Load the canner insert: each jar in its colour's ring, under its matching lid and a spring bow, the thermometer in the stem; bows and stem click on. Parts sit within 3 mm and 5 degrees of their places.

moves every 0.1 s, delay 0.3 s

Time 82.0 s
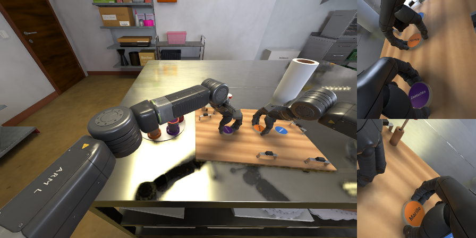C540 R590597350500600500501500600046t515516624i524577625m506578625r490540561l479540555e629550256 L554596347499600499406499466045t515485624i524425625m506423625r490460562l479460556e463552302 E500530

R473467498r500501498l500501498 L469457504m500510497r500499497l500499498e478472500
R458467497 L458468505
R451470497 L451479507500501499500
R448474497r500501499l500501499e482482525 L447488507r500499498l500499498
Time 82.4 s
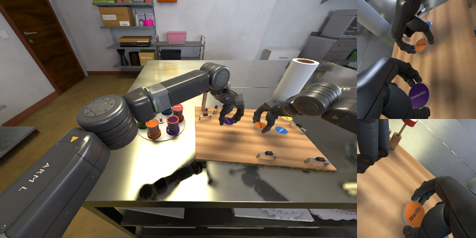C540 R587590350500600500501500600046t515516624i524577625m506578625r490541558l479540553e627547259 L549580348499600500406499467045t515485624i524425625m506424626r490460559l479460554e458541303 E500530

R447476497 L446493508500501500500
R446479496 L446494507500502501500
R445483495r499501499 L447495507r500498499
R444487496 L446495507499501500500
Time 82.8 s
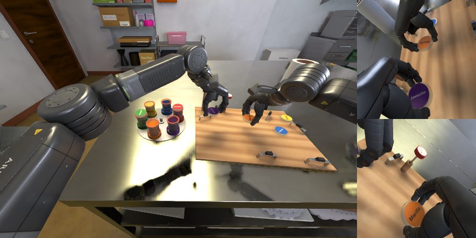C540 R568579349500600500501500600046t515516624i524577625m506578625r490542557l478541551e621540269 L530573352500600500405500468045t515485624i524425625m506424625r490458557l478459552e440541304 E500530

R442491496 L445495507499501500500
R442496497 L446495508e468502492
R442498496 L446495508500501500500e470500491
R443499496 L446494507500502500500e472501491
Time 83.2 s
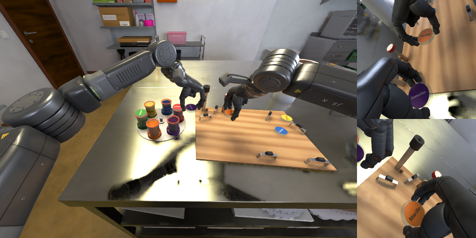C540 R545573348500600500501500600046t515516624i524577625m506578625r490542556l478542551e609534281 L508571355500600499405500469045t515485624i524425625m506424625r490457556l478458551e425543302 E500530

R443501496e456491523 L446495507e475503491
R442503496 L446495508e478503491
R443503496 L446494508500501500500e481501492
R444505496 L447495507e484501493
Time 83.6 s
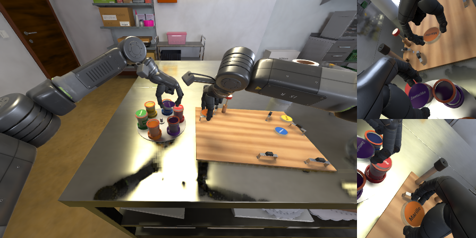C540 R522572347500600500501500600046t515516624i524577625m506578625r490542556l478542551e593530291 L486569359500600499404500471045t515485624i524425625m506424625r490457556l478458551e413543298 E500530

R443505497 L447495507500501501500e486500493
R444504496 L448494507500501501500e490498494
R446505495 L450495507500502500500e494499496
R454504496 L458495506e497497497
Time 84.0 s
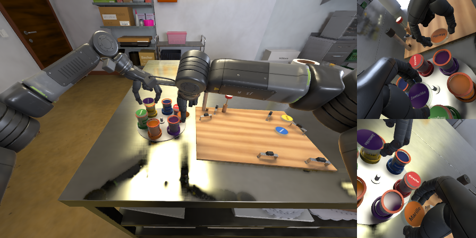C540 R499574346500600500501500600046t515516624i524577625m506578625r490542556l478542551e572529298 L464568362500600499404500472045t515485624i524425625m506424625r490457556l478458551e405544294 E500530

R466503497 L469497504
R480501498 L482497502
R492499499 L493497500
hold
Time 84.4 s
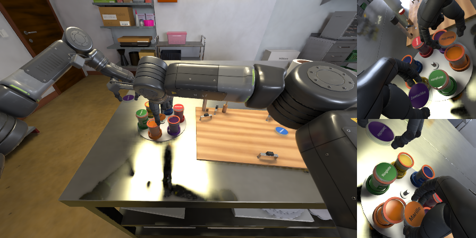C540 R478577345500600500501500600046t515516624i524577625m506578625r490542556l478542551e554529300 L445567366501600499403500474045t515485624i524425625m506424625r490457556l478458551e403543293 E500530

hold
L502499499500500501500
hold
L501499498
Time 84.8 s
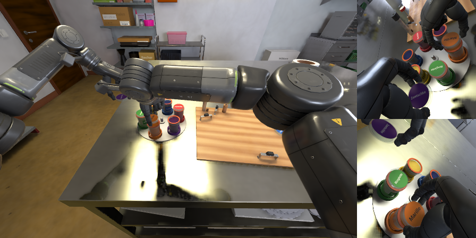C540 R474577345500600500501500600046t515516624i524577625m506578625r490542556l478542551e552530300 L442566366500600499403500474045t515485624i524425625m506424625r490457556l478458551e403543293 E500530

hold
R502499499
R503499499
hold
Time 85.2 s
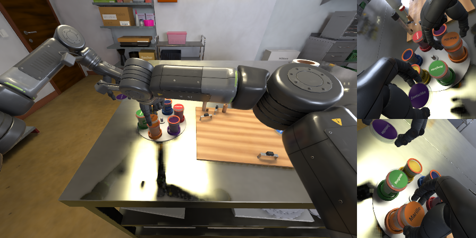C540 R474577345500600500501500600046t515516624i524577625m506578625r490542556l478542551e552530300 L442566366499600499403499474045t515485624i524425625m506424625r490457556l478458551e403543293 E500530

hold
hold
R502503499
R502508499
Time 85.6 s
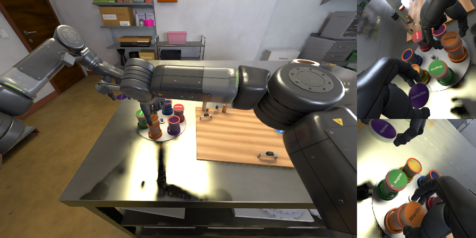C540 R475577345500600500501500600046t515516624i524577625m506578625r490542556l478542551e552530300 L442566366499600499403499474045t515485624i524425625m506424625r490457556l478458551e403543293 E500530

R502511499
R501510499
hold
hold
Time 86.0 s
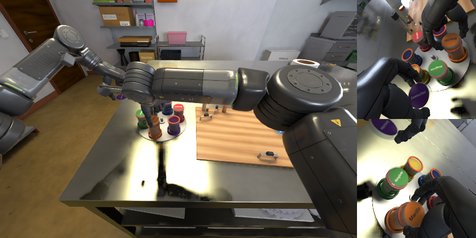C540 R475580345500600500501500600046t515516624i524577625m506578625r490542556l478542551e553531301 L442566366499600499403499474045t515485624i524425625m506424625r490457556l478458551e403543293 E500530

R501499498t503518497m499492498r500501500
hold
hold
hold
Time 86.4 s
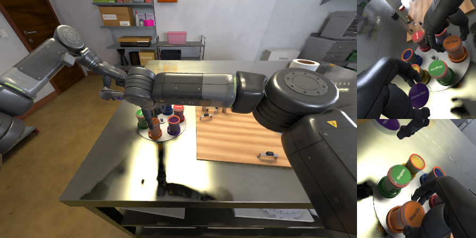C540 R475582345500600500501500600046t515516624i524577625m506578625r490543556l478542551e553532301 L442566366499600499403499474045t515485624i524425625m506424625r490457556l478458551e403543293 E500530

R501500499t500510498i500495499m500496499
Rt500501500i500499500m500499500
Rt500499500i500501500m500501500
R501499499t500499500i500502500m500502500
Rt500499500i500502500m500502500
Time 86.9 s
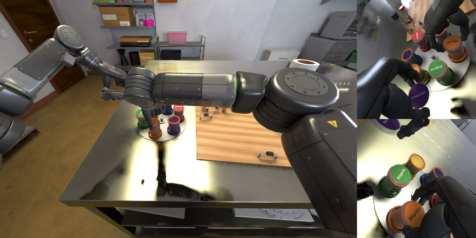C540 R475582345500600500501500600046t516516624i524577625m505578625r490543556l478542551e553532301 L442566366499600499403499474045t515485624i524425625m506424625r490457556l478458551e403543293 E500530

R501497499t500498500i500503500m500503500
R501489499t500494500i500506500m500506500r500499502l500499501
R503480499t499495500m501504500r500498506l500499503 L503498498
R513474497r500499504 L510499496500499500500
R527472495r500497504l501498506 L519500493500497500500
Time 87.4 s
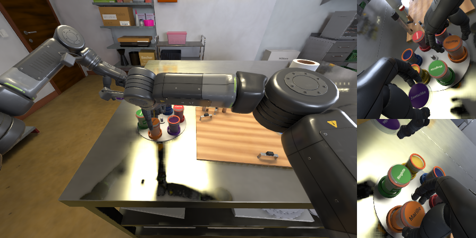C540 R475581345500600500501500600055t516512624i524582625m506582625r490543556l478542551e553531301 L442566366499600499403499474045t515485624i524425625m506424625r490457556l478458551e403543293 E500530

R541476493r500498504l501499503 L532502490500496500500
R550483491l500500503 L543503487500495500500
R553487491l500500502 L548504485500494499500e499502500
R553488491r500500502 L549504484499493499500
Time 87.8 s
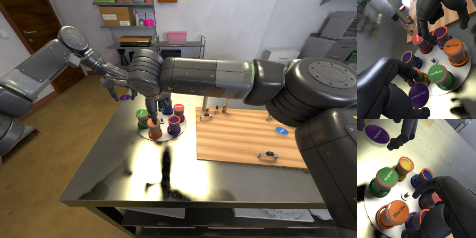C540 R485571343500600500501500600061t515509624i524585625m506584625r490539563l478539557e562526299 L449567364500600499404499471045t515485624i524425625m506424625r490457556l478458551e402544292 E500530

R553487490r500501502 L549504484499493499500
R552487490l501500501 L550504484499493500500
R553487491 L551504484500493500500
R553488491 L550504484500493499500e515496508
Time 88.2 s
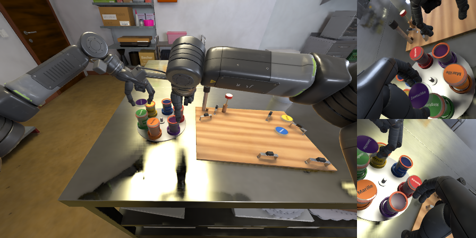C540 R505566340499600500501500600061t515509624i524585625m506584625r490540565l478539559e582525294 L468569358500600498407499462045t515485624i524425625m506424625r490457556l478458551e402545293 E500530

R553487491 L547506485500494499500e518495509
R553487490 L541508486499494500500e519497509
R553487491 L528512490e511502505
R552488491 L514515494500498499500
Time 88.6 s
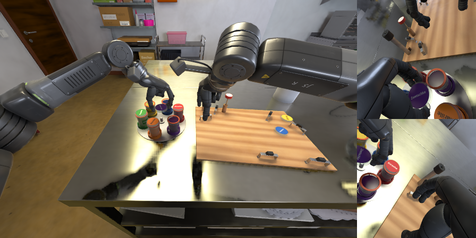C540 R527561336499600500501500600061t515509624i524585625m506584625r490540566l479539559e601526285 L488572352501600497411499454045t515485624i524425625m506424625r490457556l478458551e408543296 E500530

R549488491 L503511498
R546488491
R537490493
R527492495
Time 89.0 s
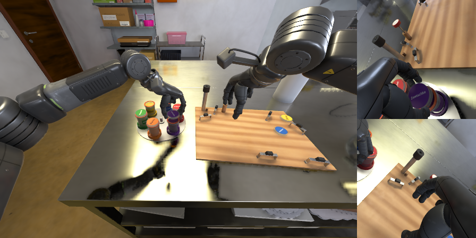C540 R548556333499600500501500600061t515509624i524585625m506584625r490540566l479539559e616530272 L496577350501600497413499450045t515485624i524425625m506424625r490457556l478458551e411544297 E500530

R513496497
L499499500
hold
hold
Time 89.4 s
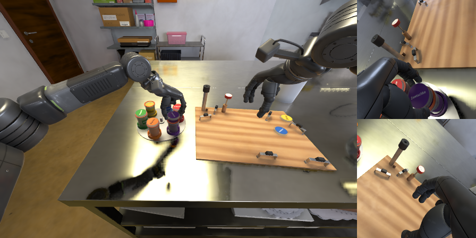C540 R560554331499600500501500600061t515509624i524585625m506584625r490540566l479539559e622533265 L496577350501600497413500450045t515485624i524425625m506424625r490457556l478458551e410545298 E500530

hold
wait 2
R497498499
hold
hold
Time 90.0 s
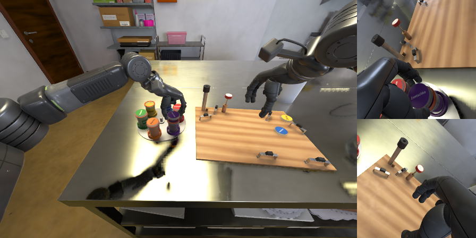C540 R560554331500600500501500600061t515509624i524585625m506584625r490540566l479539559e622533265 L496577350501600497413500450045t515485624i524425625m506424625r490457556l478458551e411545298 E500530

hold
R499499499 L498504499
L497509500501500501500
L497511500
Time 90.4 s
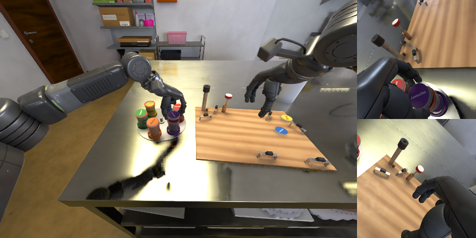C540 R560554331500600500501500600061t515509624i524585625m506584625r490540566l479539559e622532265 L496577350501600497413500450045t515485624i524425625m506424625r490457556l478458551e411545298 E500530

L499509499i500509498m500509498
L499505499
hold
hold
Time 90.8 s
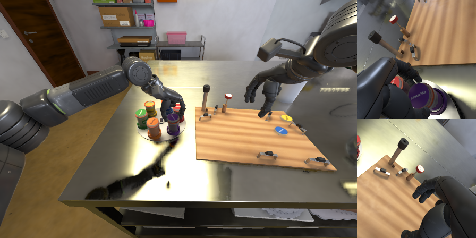C540 R560554331500600500501500600061t515509624i524585625m506584625r490540566l479539559e622532265 L495581350500600498413499450045t515485624i524425625m506424625r490457556l478458551e410547297 E500530

hold
L499500499t500491499i499504499m500505499
Lt500499500i500500501m500501500
Lt500501500i500499500m500499500
Lt500501500i500498500m500498500
L499499499t500501500i500498500m500498500
L500496499t500502500i500497500m500497500
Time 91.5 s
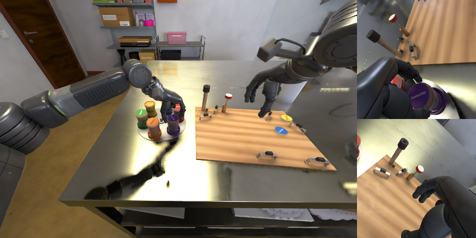C540 R560554331500600500501500600061t515509624i524585625m506584625r490540566l479539559e622532265 L495582350500600498413499450049t515487624i525424625m506422626r490457556l478458551e410547298 E500530

L500489499t500506500i500493500m500493500r500502504l501502502
L498481499t500504500i499493500m500494500l501502503
L488473503t500502500r500502507l501502506
L476470507501500500500m500499500r500500504
L464474512r500500504e487491492
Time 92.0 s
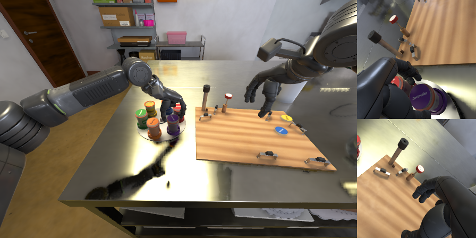C540 R560554331500600500501500600061t515509624i524585625m506584625r490540566l479539559e622532265 L495578350500600498413499450060t515492624i525417625m506416626r490458559l478460553e410546297 E500530

L459481514501500500500l500500502e486494492
L464487512r500500502l500500502e489495493
L475491508501500501500e493497495
L487494503r500501501e497499498
